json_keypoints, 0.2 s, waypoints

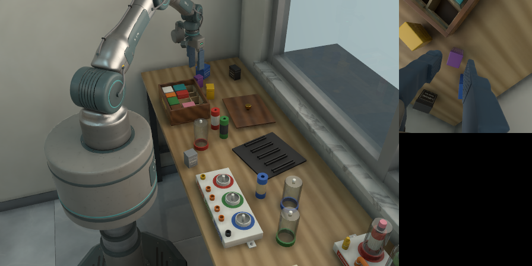R 352 620 115, -1 -1 -100, -61 79 0, 41. Base. Camera 249 -1014 1000, 6 78 -62, 100 -9 -1
{"arm": {"points": [352.8, 621.4, 235.2, 370.6, 596.0, 115.4, 333.3, 644.1, 115.1]}, "base": [0.0, 0.0, 0.000]}

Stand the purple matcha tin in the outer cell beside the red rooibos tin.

{"arm": {"points": [358.0, 628.0, 226.2, 375.5, 601.2, 106.6, 341.1, 651.4, 105.8]}, "base": [0.2, -0.2, 0.000]}
